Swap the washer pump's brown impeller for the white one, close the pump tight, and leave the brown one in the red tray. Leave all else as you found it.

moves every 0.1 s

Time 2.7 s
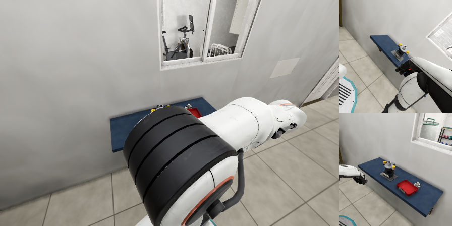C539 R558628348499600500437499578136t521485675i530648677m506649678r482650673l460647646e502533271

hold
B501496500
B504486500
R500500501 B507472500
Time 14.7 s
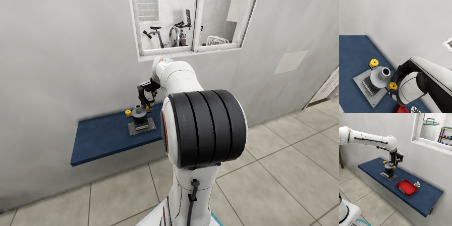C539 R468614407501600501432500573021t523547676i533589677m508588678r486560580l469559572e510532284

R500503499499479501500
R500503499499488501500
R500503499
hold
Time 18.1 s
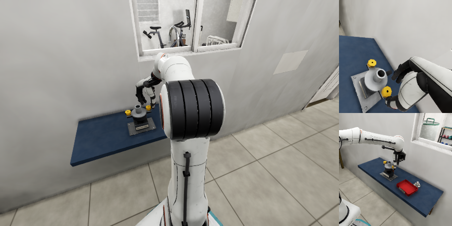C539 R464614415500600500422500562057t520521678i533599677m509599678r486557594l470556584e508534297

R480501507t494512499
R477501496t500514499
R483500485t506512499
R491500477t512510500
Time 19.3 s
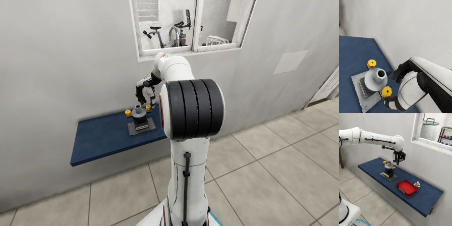C539 R464614415500600500422500562061t525517678i533599677m509599678r486557594l470556584e508534297

R480501507t490512499
R476501497t496516499
R482501485t504515500
R492501477t509512500
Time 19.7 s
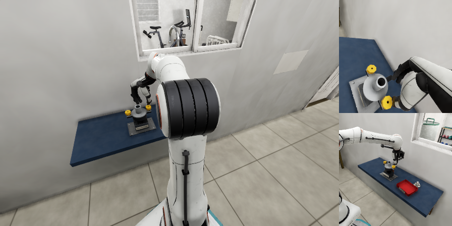C539 R458614414501600501421501561044t503534675i533599677m509599678r486557594l470556584e507535298

R503500476t515509501
R510501478t522501502
R518503487t520487504
R524503499t511479505
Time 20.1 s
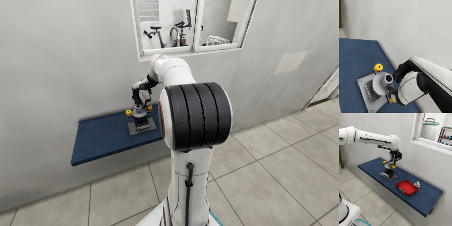C539 R462614408500600500421500562031t532547674i533599677m509599678r486557594l470556584e509533292

R523501502t501481504
R519501499t495483503
R510500495t493493501
R503500494t492501499
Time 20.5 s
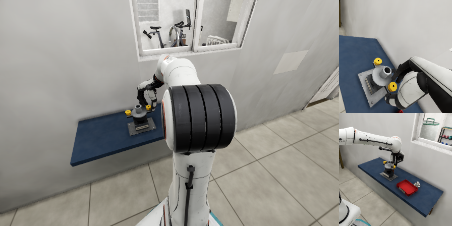C539 R468614407499600500422499562050t527528678i533599677m509599678r486557594l470556584e509533290

Rt493505499
Rt496505499
hold
hold
Rt500504500i500497500m500495500
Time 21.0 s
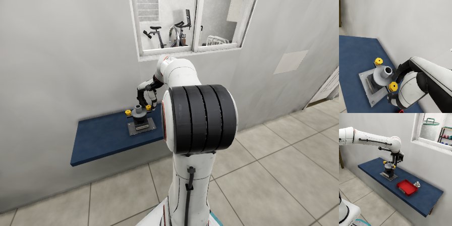C539 R468614407500600500422500562045t522533677i533599677m509599678r486557594l470556584e510533289

Rt500510500i500491500m500490500
Rt500511500i500490500m500488500
Rt500511500i500490500m500488500
Rt499503500i500490500m500499500
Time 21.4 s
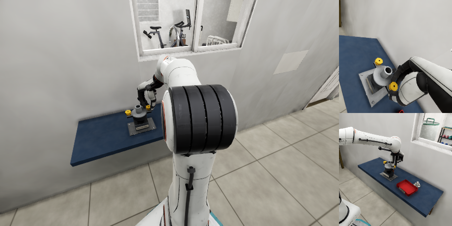C539 R468614407500600500422500562026t522542677i533589678m509589679r486557594l470556584e510533289

Rt500504498i500501499m500498498r500500499
Rt501511496i499499498m499495496r500500496l500500496
Rt502515496i499498498m499493497l501500496
R501498499t501510497i499497499m500494498r500500496l501501496
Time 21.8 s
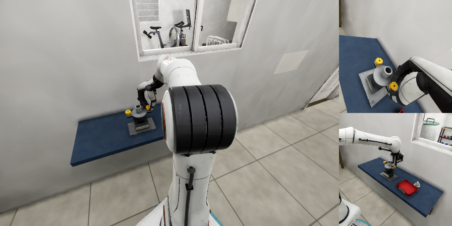C539 R468615407500600500422500562024t522544676i533590677m509589678r486557591l470556581e510533289

R500496499i499496499m500493498r500500496l501501496
R500496499r500500496
Rr499501496l500501497
Rt500510498r499501496l500501497
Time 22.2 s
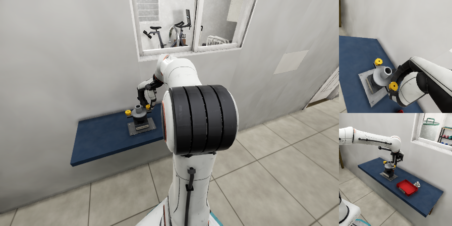C539 R468613407500600500422500562024t522544676i533589677m509589678r486557586l470557577e510533289

hold
Rr500501496l500501497
R500496500
R500490500
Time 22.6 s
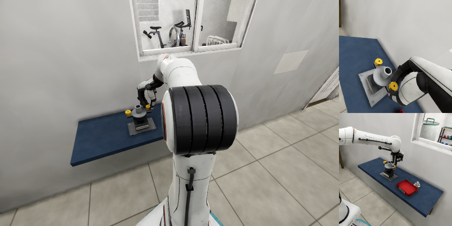C539 R468613407500600500422500562024t522543676i533589677m509589678r486558581l469559573e510533289

R501486503r500502498l500501499
R502487509
R503495519
R505509531r499502499
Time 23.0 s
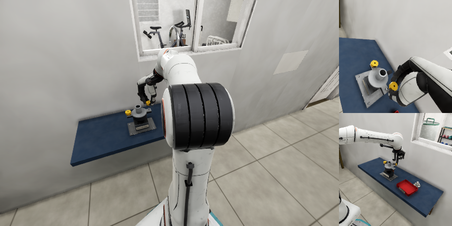C539 R468608412500600500422500562024t522543676i533589677m509589678r486560580l469560572e509533293

R506524537t500511497
R505535536t500513497i500495499m500492497
R505542531t500514496i500494499
R504547524t500515496m500491497
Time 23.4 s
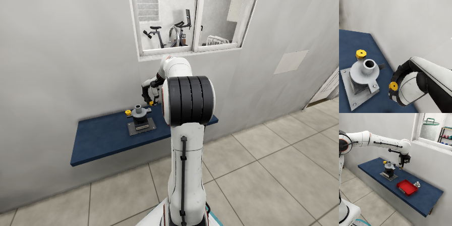C539 R471623427500600499421501562024t522544676i534589677m509589678r485561579l469560572e508538310

R503547517
R502545509m499491496
R501537503
R500525500
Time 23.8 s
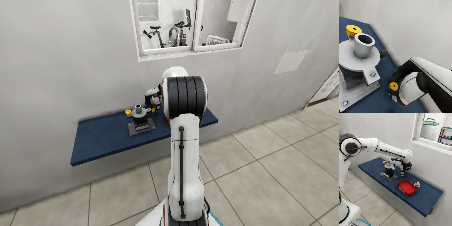C539 R471642432500600499422501562024t522544676i534589678m509589678r485561579l469560572e508543319

R500513499
hold
Rt500510498i499497499m500493498
Rm500494498
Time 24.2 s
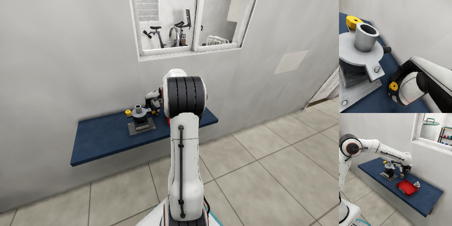C539 R471646432500600500422500562024t522543676i534588678m509589678r485561579l469560572e508543320

R500500499
Rt500506499i500498500m500496499
R500499499t500501500i500499500m500499500
Rt500499500i500501500m500501500
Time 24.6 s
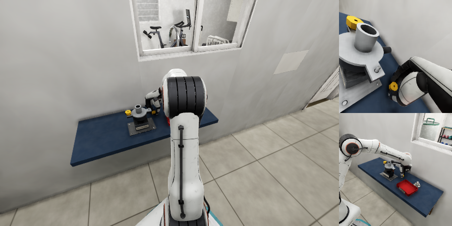C539 R471645432500600500422500562026t521542677i534589678m509590678r485561579l469560572e508543320

Rt500499500i500502500m500502500
Rt500498500i500503500
Rt500498500i500503500m500503500
Rt500493500i500507500m500508500r500499502l500499502
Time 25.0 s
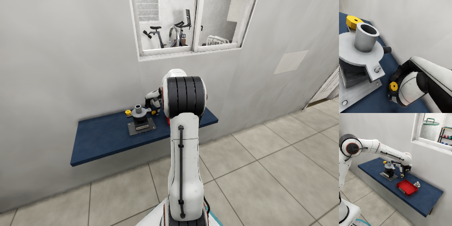C539 R471646432500600500422500562032t521540677i534592678m509593678r485561579l469560572e508543320

Ri500507500r500497509l501497507
Rr500498506l501498505
Rr501496506l501498507
R501494499r500497505l500500504
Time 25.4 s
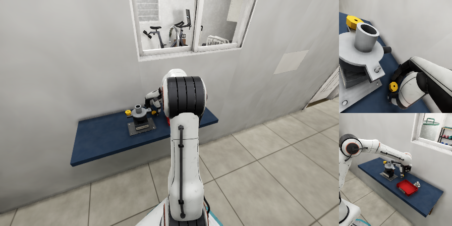C539 R471645432500600500422500562043t521534677i534599678m509599678r486556588l469557580e508543320

R501486499l500500502
R499474498500503500500r500500503l500500502
R497462496500507500500r500501502
R494453492500511500500r500501502
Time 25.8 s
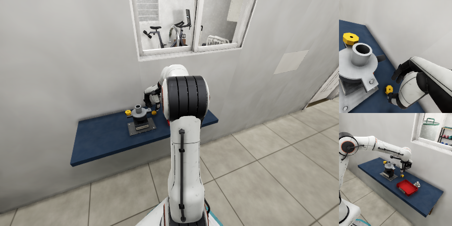C539 R470633431500600500426500568043t521534677i534599678m509599678r486556592l469557583e508541315

R491450488500515500500r500501502l501499501
R488451484500517500500l501499501
R485456482500518499500l501499501
R484461481500518499500
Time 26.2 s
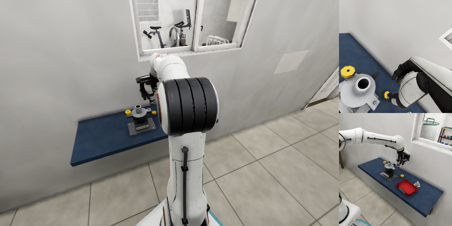C539 R465613424500600500447500585043t521534677i534599678m509599678r486557594l470556584e507535300

R482464479501518500500
R481468477500517500500
R479471476499517500500
R477474475500518500500
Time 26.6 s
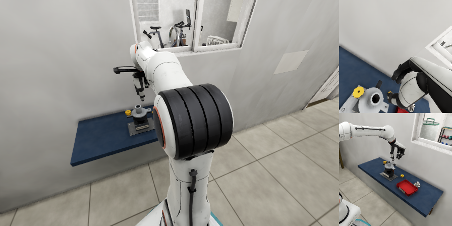C539 R456599414499600500472499596043t521534677i534599678m509599678r486557594l470555584e507533288

R476478471500518499500
R474486469499517499500
R473496469499516500500
R475511471499515500500
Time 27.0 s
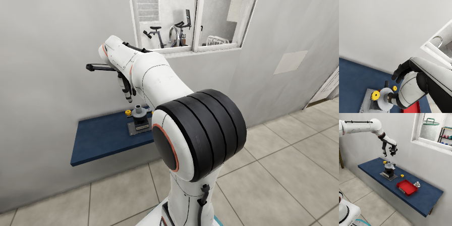C539 R445595401499600501498499600044t521534677i534599678m509599678r486557594l470555584e508532282

R479527476499513500500
R486538484499511500500
R494540493499508500500
R498533497499505500500
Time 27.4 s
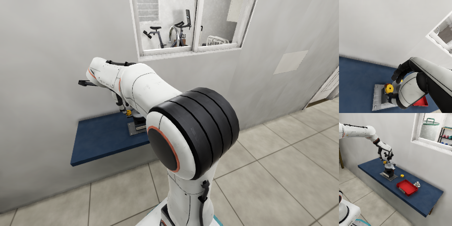C539 R440610396500600501514499599044t521534677i534599678m509599678r486557594l470555584e507532282

R500522499
R501511499
hold
R501500500
hold
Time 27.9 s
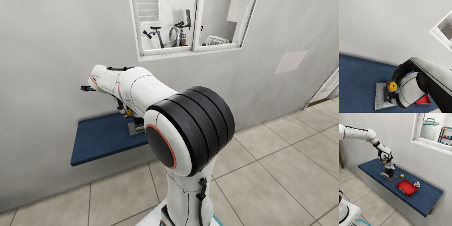C539 R440615396500600500515500599044t521534677i534599678m509599678r486557594l470555584e506532284

hold
Rt500507500i500495501m500494500
Rt500512500i500490501m500488500
Rt500513500i500488500m500487500
